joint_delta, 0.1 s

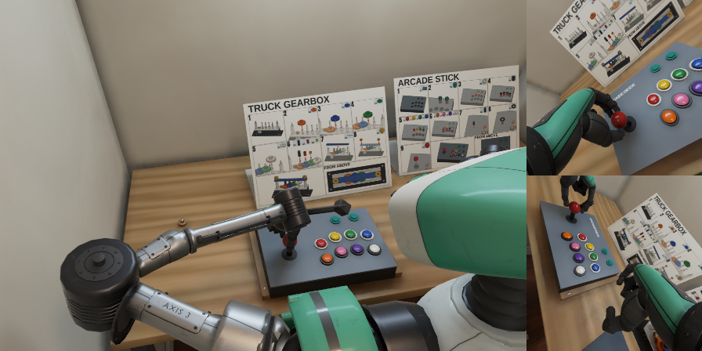R joints 85 74 -74 133 -103 60 -158, 420 -147 125, 0 1 -100, 76 65 1, 29, tips 16 17 107, 16 77 107, 6 44 75, -10 40 66, -21 39 60. L joints 118 64 -112 137 58 -70 77, 431 157 105, -1 1 -100, -100 6 1, 29, tips 15 -25 125, 24 -71 126, 7 -67 125, -10 -40 66, -22 -39 60. Torso joints 238. Base. Camera -159 308 789, 77 -13 -63, -18 -98 -2

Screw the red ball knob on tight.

R499501499500498498500499t499500500i500500500m499500500r500500500l500500500 L502565487476586648207492t501492498i499506498m500502499r500500500l500500500 T501
